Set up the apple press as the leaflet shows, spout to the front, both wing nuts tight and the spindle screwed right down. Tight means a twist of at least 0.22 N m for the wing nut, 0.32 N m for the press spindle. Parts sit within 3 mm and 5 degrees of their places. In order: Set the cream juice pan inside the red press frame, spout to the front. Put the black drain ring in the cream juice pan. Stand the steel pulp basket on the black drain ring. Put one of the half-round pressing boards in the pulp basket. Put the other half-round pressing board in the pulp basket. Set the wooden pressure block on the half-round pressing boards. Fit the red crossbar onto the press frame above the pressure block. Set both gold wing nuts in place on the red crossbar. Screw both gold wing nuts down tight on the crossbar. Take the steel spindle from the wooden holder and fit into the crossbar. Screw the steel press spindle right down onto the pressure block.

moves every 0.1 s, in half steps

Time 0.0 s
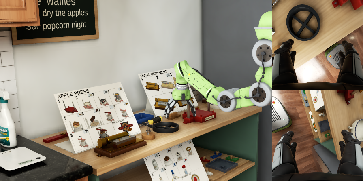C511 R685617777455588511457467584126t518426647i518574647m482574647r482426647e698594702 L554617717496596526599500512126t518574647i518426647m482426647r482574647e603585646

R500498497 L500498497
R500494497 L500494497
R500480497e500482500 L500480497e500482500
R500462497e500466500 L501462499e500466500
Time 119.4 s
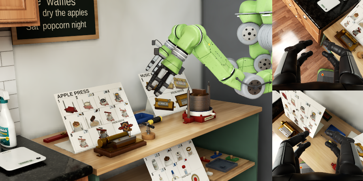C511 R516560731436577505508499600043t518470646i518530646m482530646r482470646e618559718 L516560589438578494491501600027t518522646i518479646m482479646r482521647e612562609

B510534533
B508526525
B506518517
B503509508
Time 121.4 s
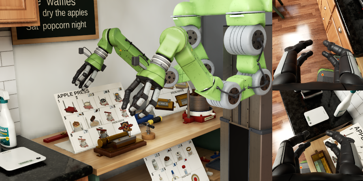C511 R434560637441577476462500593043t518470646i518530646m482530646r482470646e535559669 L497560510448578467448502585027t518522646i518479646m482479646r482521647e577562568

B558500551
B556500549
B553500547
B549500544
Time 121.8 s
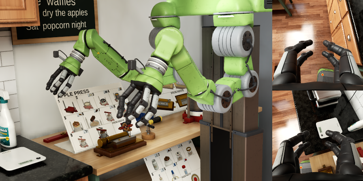C511 R418560608444577469451500587043t518470646i518530646m482530646r482470646e510559650 L495560490452578460438502578027t518522646i518479646m482479646r482521647e567562556

B545500539
B540500535
B535499531
B529499526
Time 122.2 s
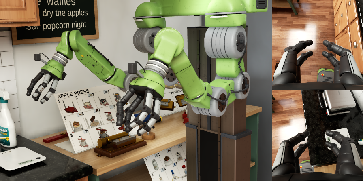C511 R407560582448577463443500582043t518470646i518530646m482530646r482470646e495559633 L496560473457578456430501571027t518522646i518479646m482479646r482521647e560562546

B523499520
B516500514
B510500508
hold
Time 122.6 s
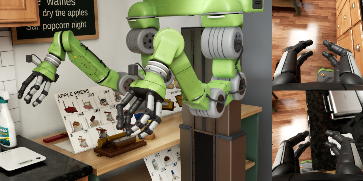C511 R403560571449577461439500579043t518470646i518530646m482530646r482470646e488559626 L497560465459578454427501568027t518522646i518479646m482479646r482521647e558562541

hold
hold
hold
hold
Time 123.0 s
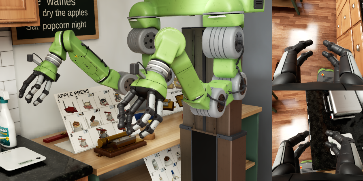C511 R403560571449577461439500579043t518470646i518530646m482530646r482470646e488559626 L497560466458578454427502568027t518522646i518479646m482479646r482521647e558562541

hold
R500502522501500498500t500496500i500504500m500504500r500496500
R500502549502500497500e496514512 Le500498500
R501502573502500497500
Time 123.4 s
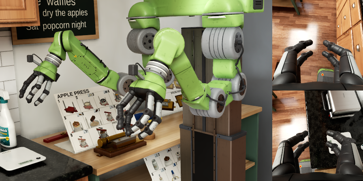C511 R402561577450578462439500579050t518467646i518533646m482533646r482468646e488560627 L497560465459578454427501568027t518522646i518479646m482479646r482521647e558562541

R498502588503500495500
R496504601506500492500
R494506610507500493500
R493510612508502496500
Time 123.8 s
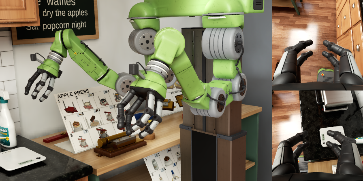C511 R401562598453581464439500579051t518466646i518533646m482533646r482467646e488561632 L497560466458578454427501568027t518522646i518479646m482479646r482521647e558562541

R495510613508502498500
R497508614509502504500
R498508615509504511500
R498510615512506518500
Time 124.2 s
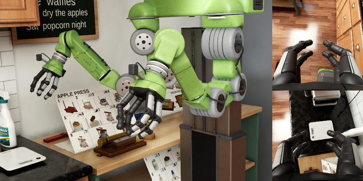C511 R400564621449580470441492580051t518466646i518533646m482533646r482467646e490563638 L497560466458578454427501568027t518522646i518479646m482479646r482521647e558562541

R499508614515508520500
R498508613519508518500
R496508611521510512500
R496508611523508501500
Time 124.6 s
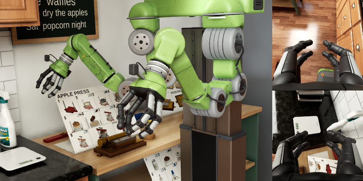C511 R399566644439577483447476581051t518466646i518533646m482533646r482467646e493568641 L497560466458578454427501568027t518522646i518479646m482479646r482521647e558562541

R493506612523508491500
R494506608522506479500
R493506602518504471500
R494504593512504465500
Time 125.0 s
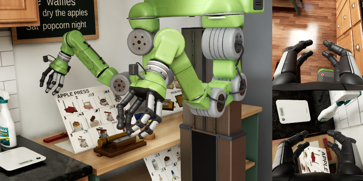C511 R397568666452587495445474579051t518466646i518533646m482533646r482467646e485562647 L497560466458578454427501568027t518522646i518479646m482479646r482521647e558562541

R494502586509502462500
R494502583507502461500
R493502585504500462500
R494504593502500462500e424446554 Le500498500
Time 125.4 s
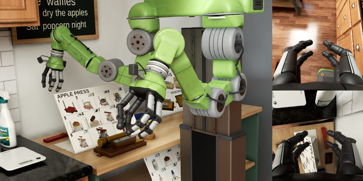C511 R396569684477597498439488579051t518466646i518533646m482533646r482467646e473548655 L497560466458578454427501568027t518522646i518479646m482479646r482521647e558562541

R493504602502500465500e428444559 Le500500500
R493510609503502471500
R496518609503502478500
R497536603503500485500e461484556 Le498504499
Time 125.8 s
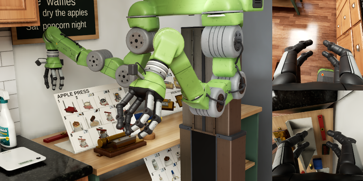C511 R395572703496600498438499579051t518466646i518533646m482533646r482467646e459538668 L497560466458578454427502568027t518522646i518479646m482479646r482521647e558562541

R499550594504500491500
R499574575
R500592556504500501500
R499604536
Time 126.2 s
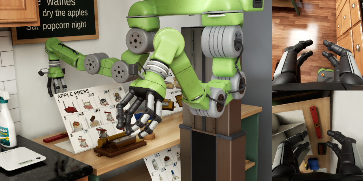C511 R394586720501600499438502579051t518466646i518534646m482534646r482467646e455542677 L497560466458578454427502568027t518522646i518479646m482479646r482521647e558562541

R499608519
R501606506
R503598499
R502582497
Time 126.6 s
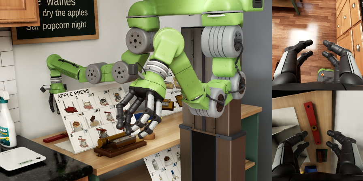C511 R394610723501600499438501579051t518466646i518534646m482534646r482467646e455554677 L497560466459578454427502568027t518522646i518479646m482479646r482521647e558562541

R499566497
R499552497
R501538498
R504520498
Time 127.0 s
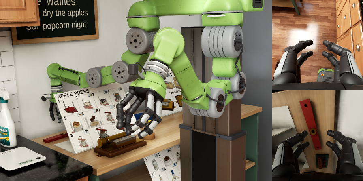C511 R394620722501600500438501579051t518466646i518534646m482534646r482467646e456558677 L497560466459578454427502568027t518522646i518479646m482479646r482521647e558562541

R503506499
hold
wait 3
R504498498
R503496495
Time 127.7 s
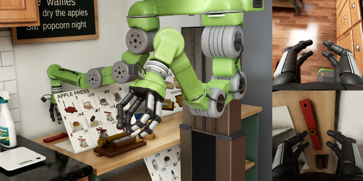C511 R394621722500600500438500579051t518466646i518534646m482534646r482467646e456559677 L497560466459578454427502568027t518522646i518479646m482479646r482521647e558562541

hold
hold
R504500501
hold
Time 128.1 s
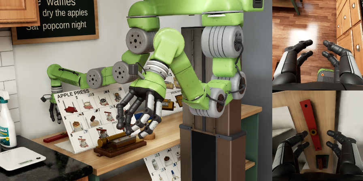C511 R394620722500600500438500579051t518466646i518534646m482534646r482467646e456559676 L497560466459578454427502568027t518522646i518479646m482479646r482521647e558562541

R503494499 L504494501
R503482499e500490500 L504484501e500484500
R503472499e500478500 L503474499e500474500
R504470501e499474502 L503472499e500472500
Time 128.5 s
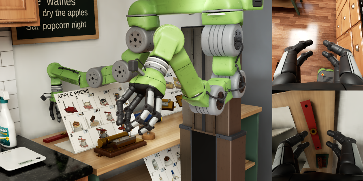C511 R394618722500600500438500579051t518466646i518534646m482534646r482467646e456557676 L497557466459578454427502568027t518522646i518479646m482479646r482521647e558559541

Re499484502
R503494499
L503500499
L503498499
